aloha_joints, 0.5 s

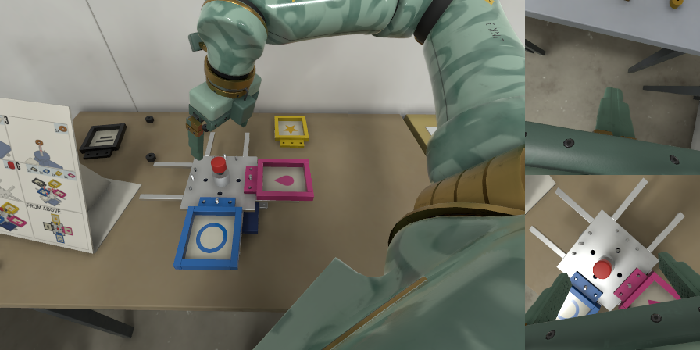R joints 121 60 -101 127 -121 96 29, 455 -234 203, 29 5 -96, 16 -99 0, 110. L joints -28 68 54 131 106 -126 -73, 357 518 170, 30 30 -90, 71 -71 0, 0. Torso joints 281. Base. Head -43 49. Camera 146 -53 493, 48 -45 -76, -68 -73 0
[-0.487, 1.192, 0.939, 2.286, 1.854, -2.197, -1.274, 0.00, 2.105, 1.040, -1.762, 2.214, -2.109, 1.680, 0.504, 1.00, 0.281, 0.000, 0.000, 0.000, -0.748, 0.857]

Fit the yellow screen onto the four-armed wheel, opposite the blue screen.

[-0.488, 1.193, 0.939, 2.287, 1.855, -2.198, -1.272, 0.00, 2.044, 1.209, -1.911, 1.820, -1.879, 1.623, -1.064, 1.00, 0.281, 0.000, 0.000, 0.000, -0.747, 0.857]
